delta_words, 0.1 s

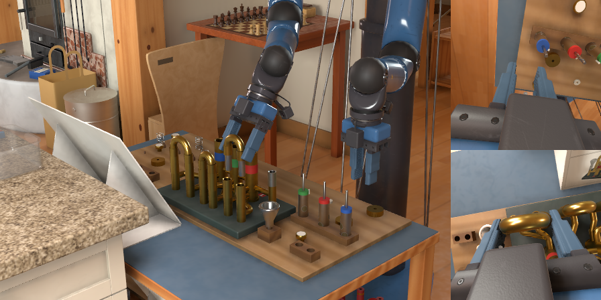R 6 632 1577, -43 83 -36, -65 0 76, 66. L 278 655 1473, 0 100 0, -66 0 75, 28. Base. Camera 829, -1 37 93, 100 3 0

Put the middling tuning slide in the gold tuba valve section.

R left 2 down 3 near 9 tipaway 0 close 10 L up 1 away 1 B500500500
